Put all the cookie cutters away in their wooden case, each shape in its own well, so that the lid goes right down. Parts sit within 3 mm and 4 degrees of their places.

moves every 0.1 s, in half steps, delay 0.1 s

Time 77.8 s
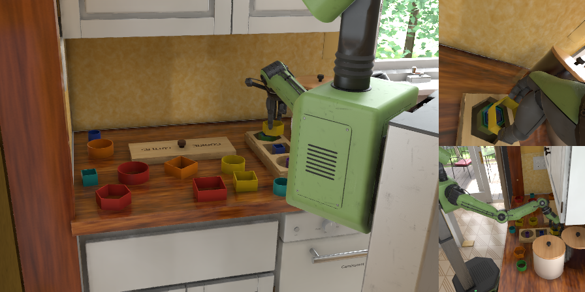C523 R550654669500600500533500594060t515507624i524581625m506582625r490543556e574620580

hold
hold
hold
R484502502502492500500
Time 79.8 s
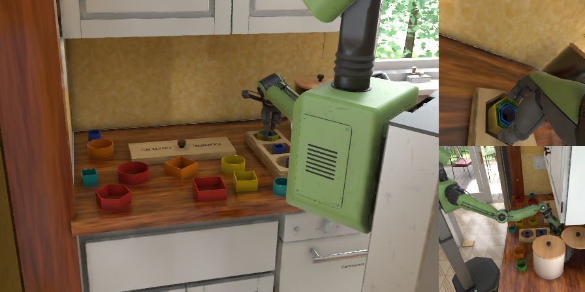C523 R546664671499600501526499596060t515507624i524581625m506582625r490543556e571622579

hold
hold
R498498498
hold
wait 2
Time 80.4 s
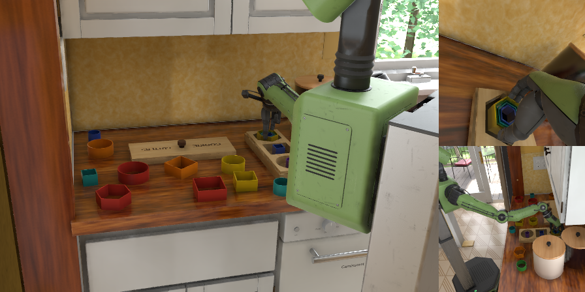C523 R545664671499600501527499596060t515507624i524581625m506582626r490543556e571622579

R500500500t500506500i500497500m500497500
Rt501500500i500499500m500499500
Rt500498500i500501500m500501500
Rt500498500i500503500m500503500
Rt500497500i500504500m500504500
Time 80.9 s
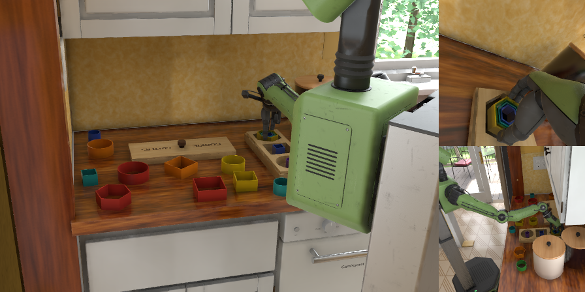C523 R545664671499600501526499596063t515504624i524582626m506583626r490543556e571622579

Rt500495500i500509500m500509500r500499502
Rt500498500r500499505
Rr500498506
R500494500r500498506
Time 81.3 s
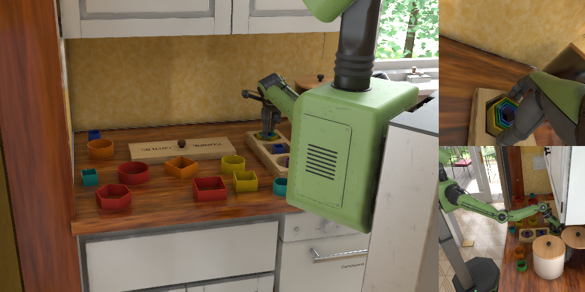C523 R545664671499600501527499596075t515501624i524591626m507592626r490541559e571622579

R500484500r500499505
R500472500500502500500
R500462498
R498460500r500500501
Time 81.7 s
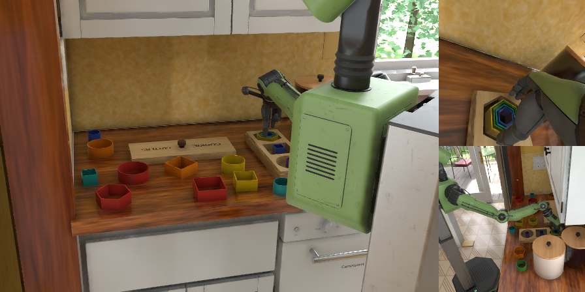C523 R546660671499600501527499596075t515502624i524591626m507592626r490540565e572621579

R500468500
R500480500
hold
R500496500
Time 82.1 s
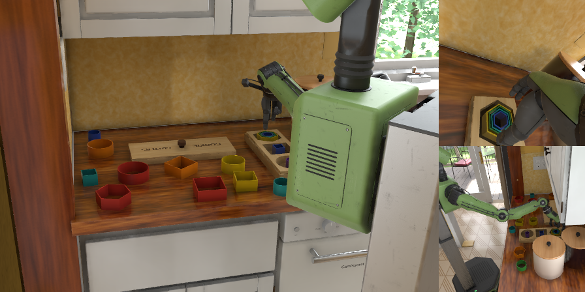C523 R545655671499600501527499596075t515502624i524591626m507592626r490540566e572620580

hold
hold
B497500501
B490500501
B478500501
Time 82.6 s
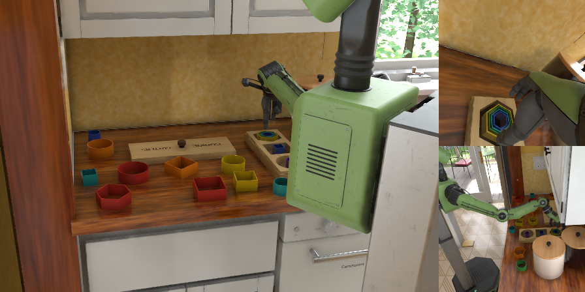C523 R545655670499600501527499596075t515502624i524591626m507592626r490540566e572619580

B466500501
B455500501
B447500501
B439500502
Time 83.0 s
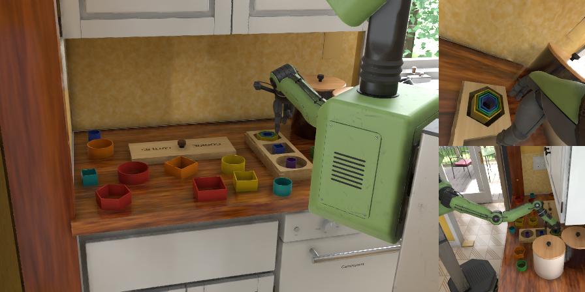C523 R557654661499600501527499596075t515502624i524591626m507592626r490540566e581619573

B434500502
B431500503
B430500502
B431500503
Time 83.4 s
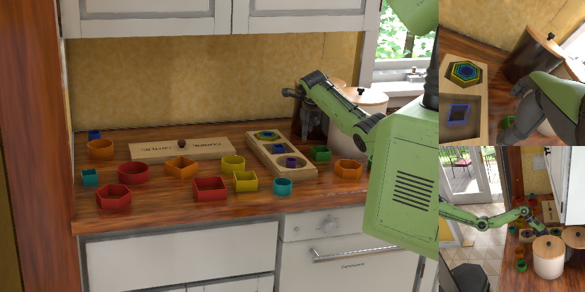C523 R577654644499600501527499596075t515502624i524591626m507592626r490540566e601619556

B434500502
B439500502
B446500502
R498502500 B455500502
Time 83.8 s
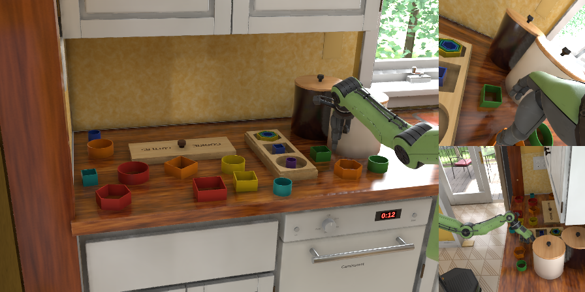C523 R597654627499600501526499597075t515502624i524591626m507592626r490540566e622619539

B466500501
B477500501
hold
hold
